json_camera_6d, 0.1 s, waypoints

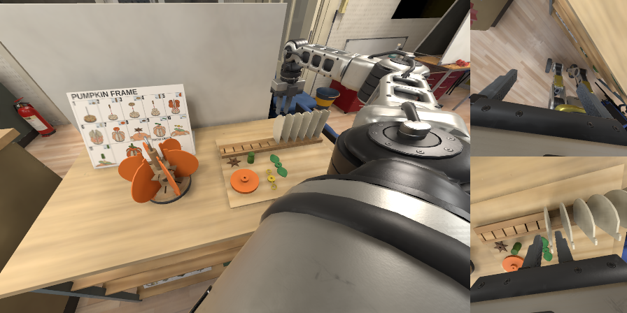R 194 -191 648, 0 70 71, 97 -17 16, 24. L -345 220 71, 0 71 71, 67 -53 52, 110. Base. Head -48 45. Camera 508, 0 -71 -71
{"right": {"position": [0.194, -0.191, 0.648], "rotation": [-0.229, -0.691, 0.686, 0.973, -0.166, 0.158], "gripper": 0.024}, "left": {"position": [-0.345, 0.220, 0.071], "rotation": [-0.742, -0.475, 0.474, 0.671, -0.525, 0.524], "gripper": 0.110}, "base": [0.000, 0.000, 0.000], "head": [-0.836, 0.787]}

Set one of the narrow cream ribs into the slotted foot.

{"right": {"position": [0.194, -0.175, 0.664], "rotation": [-0.229, -0.690, 0.686, 0.973, -0.166, 0.158], "gripper": 0.024}, "left": {"position": [-0.345, 0.220, 0.071], "rotation": [-0.742, -0.475, 0.474, 0.671, -0.525, 0.524], "gripper": 0.110}, "base": [0.000, 0.000, 0.000], "head": [-0.835, 0.786]}
